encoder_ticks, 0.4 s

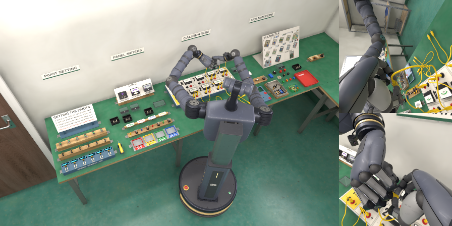R joints 67 -2 -33 59 69 -83 7, 608 103 284, -41 41 -82, 71 71 0, 0, tips 18 36 106, 19 55 107, 6 45 63, -10 43 56, -22 41 51. L joints 74 33 -55 69 120 -87 -119, 603 103 296, 38 -55 -74, 78 62 -6, 3, tips 17 -33 107, 18 -58 108, 6 -44 74, -9 -41 66, -21 -39 59. Torso joints 718. Base. Camera -1039 290 1851, 59 5 -80, 11 -99 2
2810,2025,1676,2717,2832,1109,2126,0,18,36,106,19,55,107,6,45,63,-10,43,56,-22,41,51,2893,2425,1418,2835,3419,1060,696,3,17,-33,107,18,-58,108,6,-44,74,-9,-41,66,-21,-39,59,718,0,0,2048

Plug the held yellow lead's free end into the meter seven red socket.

2810,2025,1676,2717,2832,1109,2126,0,21,55,96,24,35,91,6,44,63,-10,43,55,-21,40,52,2893,2425,1418,2836,3419,1061,697,0,18,-40,102,20,-49,103,6,-44,73,-10,-41,65,-21,-39,59,718,0,0,2048
